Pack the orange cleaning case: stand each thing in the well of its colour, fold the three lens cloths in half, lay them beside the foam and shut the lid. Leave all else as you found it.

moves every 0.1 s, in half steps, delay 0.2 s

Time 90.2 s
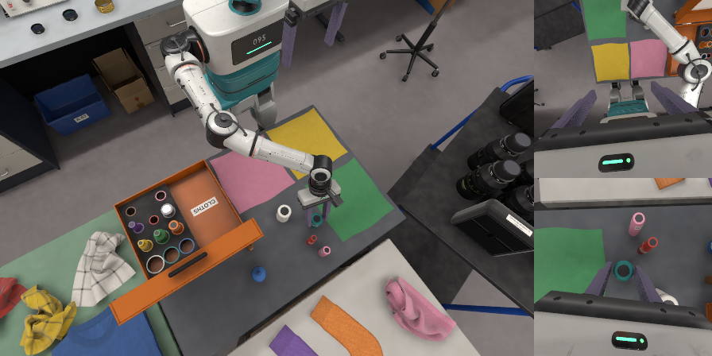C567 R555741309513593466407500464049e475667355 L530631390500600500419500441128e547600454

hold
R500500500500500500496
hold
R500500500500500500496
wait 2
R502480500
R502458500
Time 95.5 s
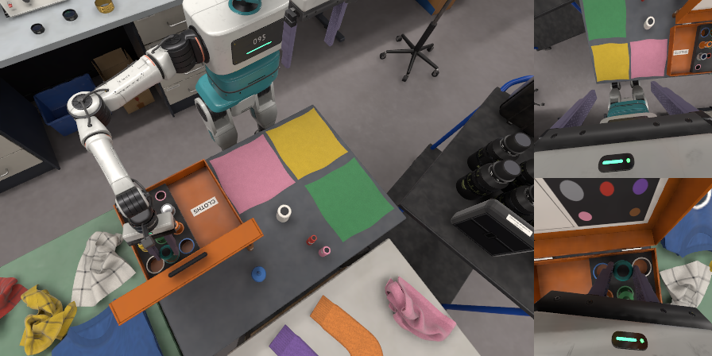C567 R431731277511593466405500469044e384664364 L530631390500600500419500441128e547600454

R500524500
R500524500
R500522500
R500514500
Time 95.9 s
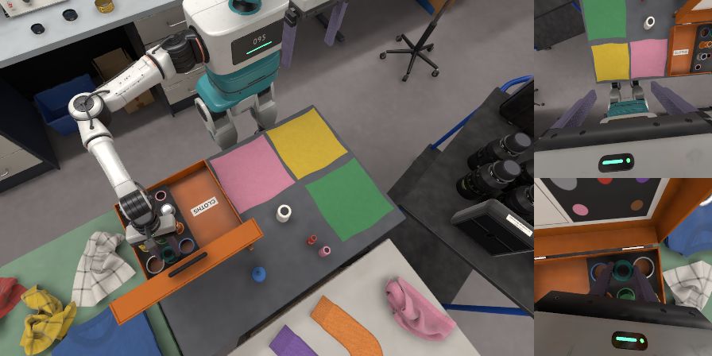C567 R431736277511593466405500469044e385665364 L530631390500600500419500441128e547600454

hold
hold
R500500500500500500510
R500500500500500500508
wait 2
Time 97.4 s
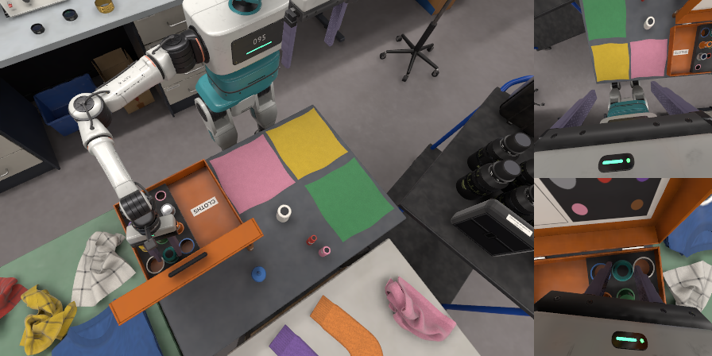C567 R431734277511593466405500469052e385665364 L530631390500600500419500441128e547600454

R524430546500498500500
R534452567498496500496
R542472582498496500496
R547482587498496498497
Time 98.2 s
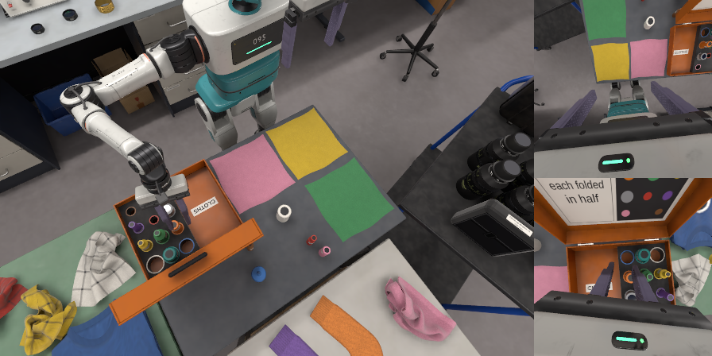C567 R444713300513592463406500466041e378665371 L530631390500600500419500441128e547600454

R585492558500494498500e534480468
R593494548500492500500e546474458
R596494541498492500500e554470455
R596496537496494497500e562470456
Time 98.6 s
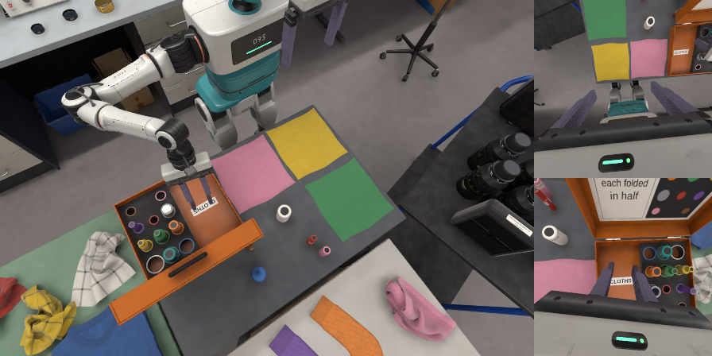C567 R464710316516591462408500461041e385661364 L530631390500600500419500441128e547600454

R596496535496494497500
R597498529498492498500
R600498521498492498500
R602500507497494496500
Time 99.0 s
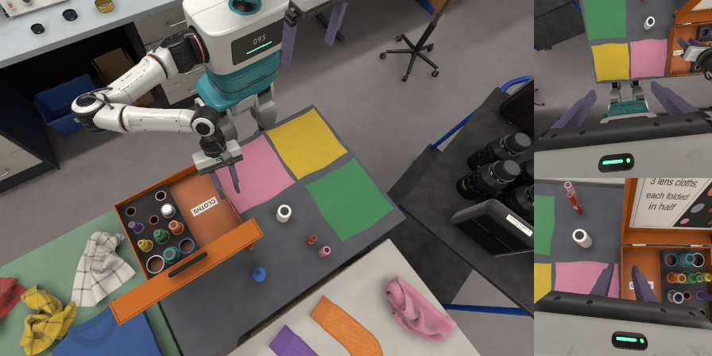C567 R482709323518590461409499457041e396656356 L530631390500600500419500441128e547600454

R602502493497494496500e586482473
R596506476498494498500e583488479
R592508460496494497500e581494484
R588512447496494497500
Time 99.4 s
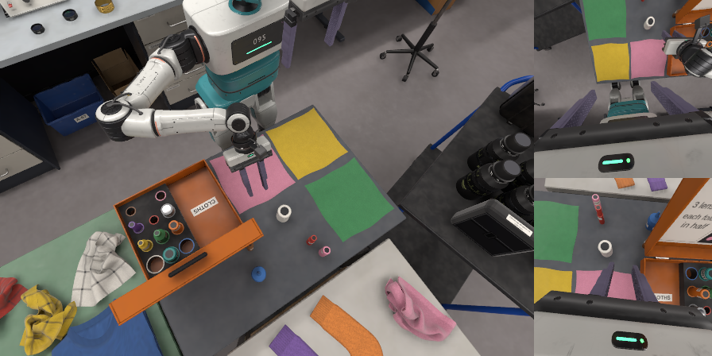C567 R504709325521589460412500453041e415651349 L530631390500600500419500441128e547600454

R582512440496494497500
R579512438496494497500
R579512436496494497500
R579512436496494497500
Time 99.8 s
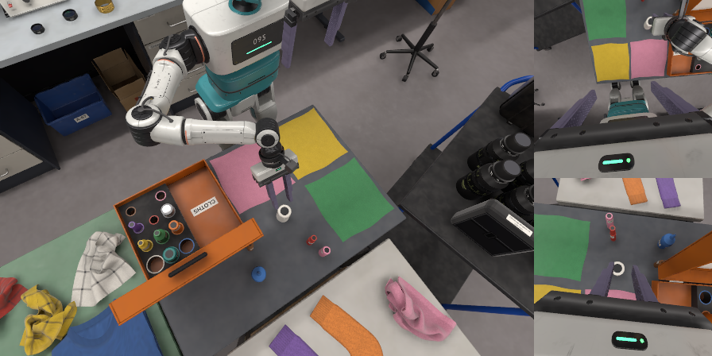C567 R526712313524588459414500449041e437652345 L530631390500600500419500441128e547600454

R575514437496496497500
R562524444496496497500
R546536456
R526540469
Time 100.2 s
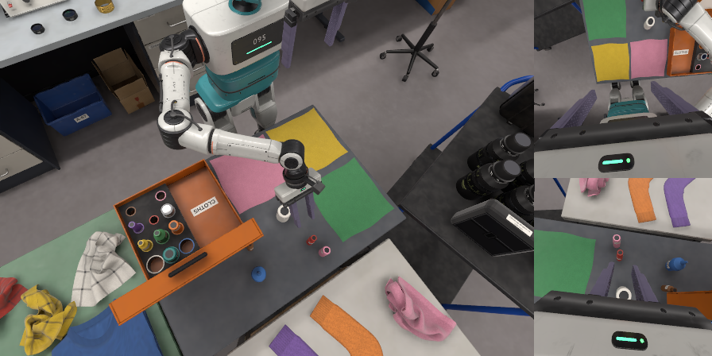C567 R543715300526587459416500446041e455656347 L530631390500600500419500441128e547600454

R511538481
R501524490498500498500
hold
hold
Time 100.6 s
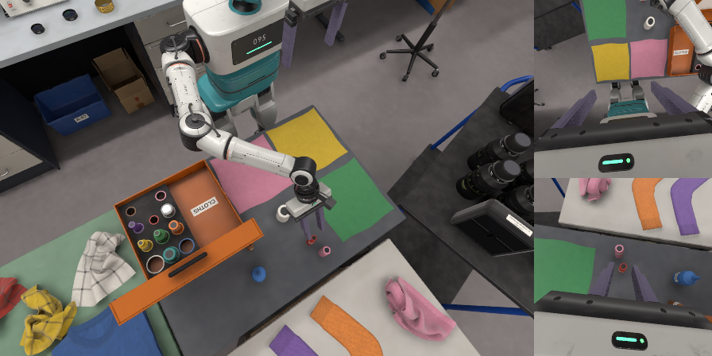C567 R548722294527587459416500446041e460660348 L530631390500600500419500441128e547600454

hold
hold
R503516494
R505532491
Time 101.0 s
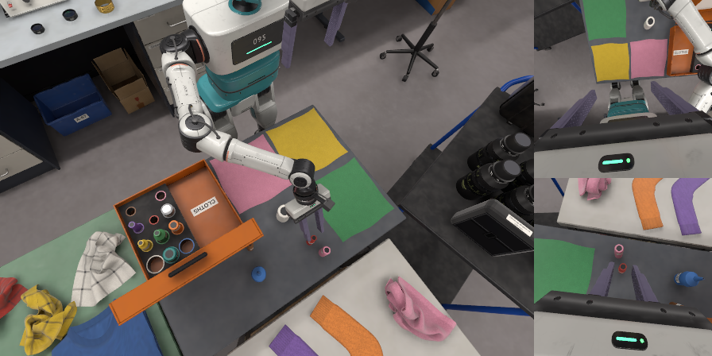C567 R548724294527587458416500445041e459661348 L530631390500600500419500441128e547600454

R507544491
R507544491
R505536493
R503526494
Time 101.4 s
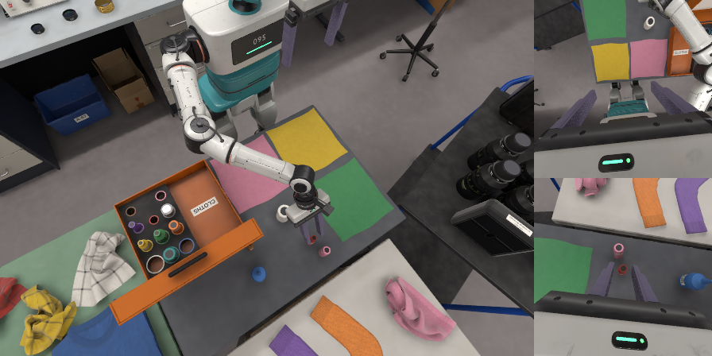C567 R549731292527587459416500445041e461664348 L530631390500600500419500441128e547600454

R503514496
hold
R500500500
R498500500500500500496
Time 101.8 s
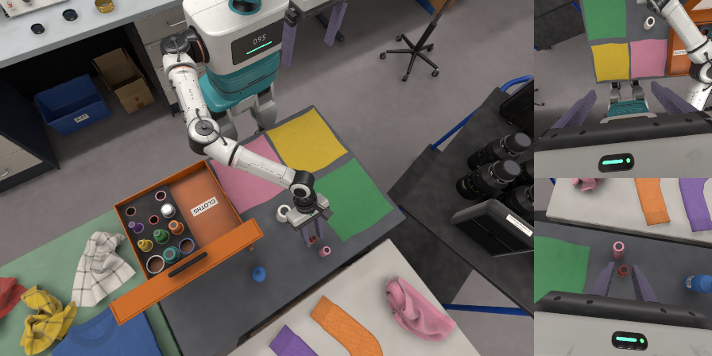C567 R550736291527587458416500445041e463668349 L530631390500600500419500441128e547600454

hold
hold
hold
R500500500500500500496
R500500500500500500496
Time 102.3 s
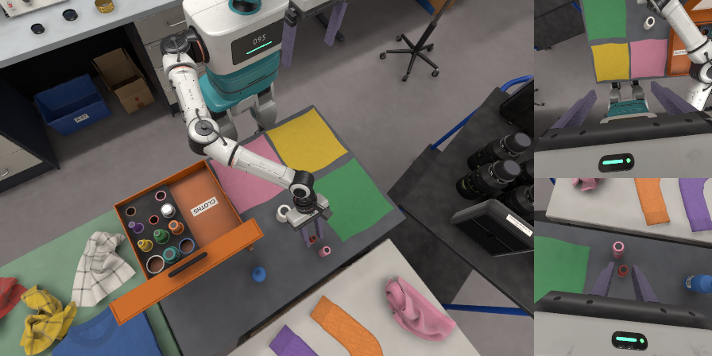C567 R550736291527587458416500445039e463668349 L530631390500600500419500441128e547600454

R500500500500500500496
R500500500500500500496
R500500500500500500496
R500500500500500500496
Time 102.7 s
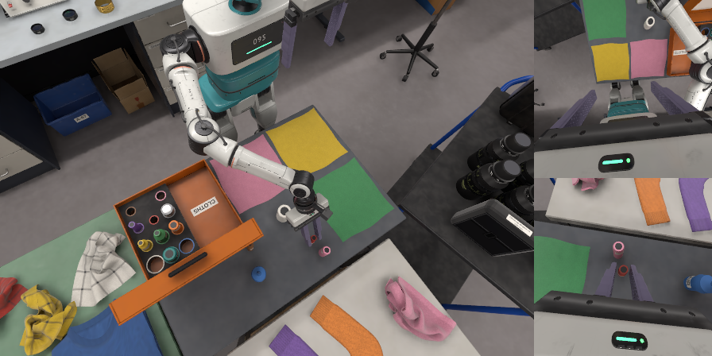C567 R550736291527587458416500445029e463668349 L530631390500600500419500441128e547600454

R500500500500500500496
R500500500500500500496
R500500500500500500496
R500500500500500500496
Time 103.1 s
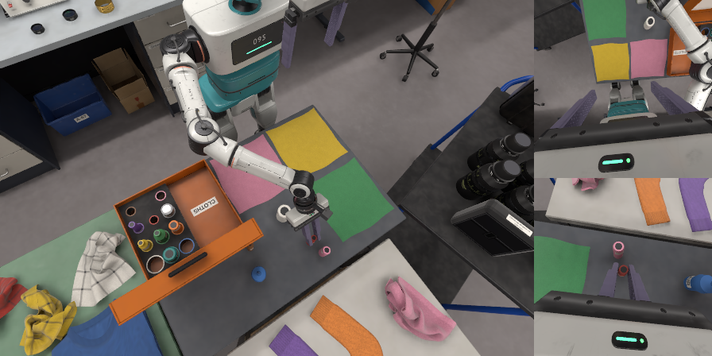C567 R550736291527587458416500445023e463668349 L530631390500600500419500441128e547600454

R500500500500500500496
hold
R500500500500500500496
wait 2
R500478500
R500456500
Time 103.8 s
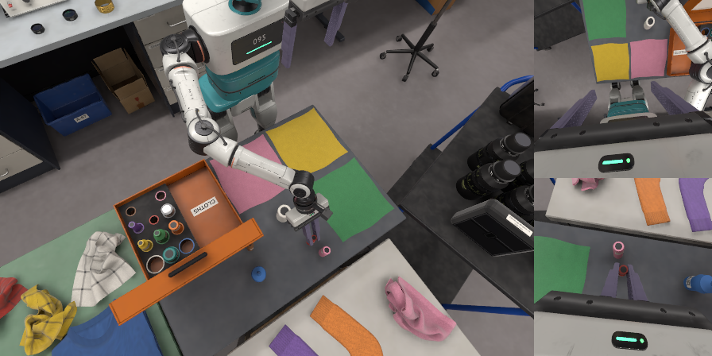C567 R550736291527587458416500445018e463668349 L530631390500600500419500441128e547600454

R502436500
R499428504e496456501
R484422514500502500500e478452495
R466426526500506500500
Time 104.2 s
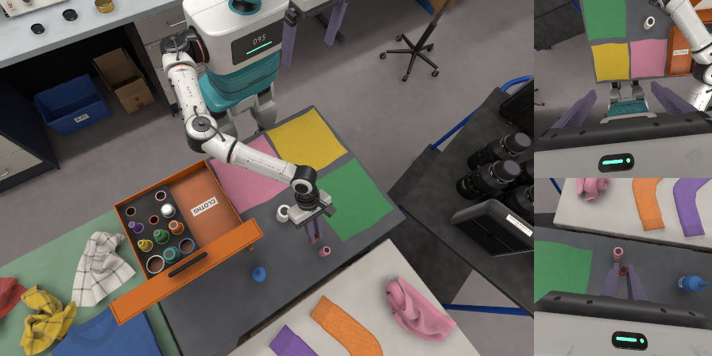C567 R550723291528587458416500445018e462661349 L530631390500600500419500441128e547600454

R446452543500510500500
R432478558500512500500
R423492565502514502500
R421496564502514502500
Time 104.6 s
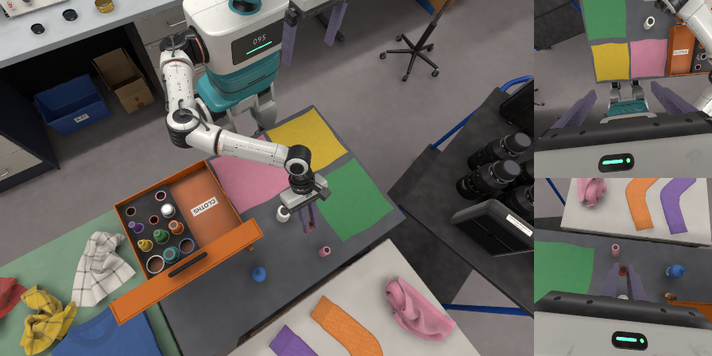C567 R541712299526586456413500450018e453654347 L530631390500600500419500441128e547600454

R423496565502514502500
R421496564502514500500
R418494560502518500500e441488504
R414496555502522502500e445486507
